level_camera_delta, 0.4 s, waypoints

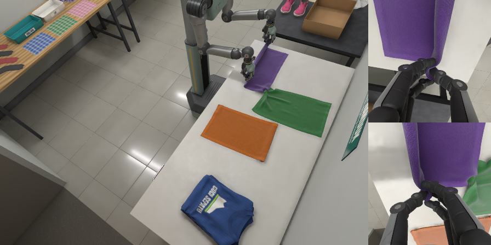R 282 1373 1213, 8 100 -4, 84 -9 -53, 3, tips 0 -13 145, 23 -7 143, 0 7 148, -23 -6 143. L 496 1373 1571, 9 99 -6, -85 10 51, 1, tips 0 9 144, 23 3 143, 0 -10 148, -23 6 142. Base. Camera 2266, -12 84 53, 99 14 0

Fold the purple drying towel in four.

R540490470507500512497t500522488i500496497m500481492r500496498 L550500470508500512499t500480489i500506497m500519492r500502499 B499500500
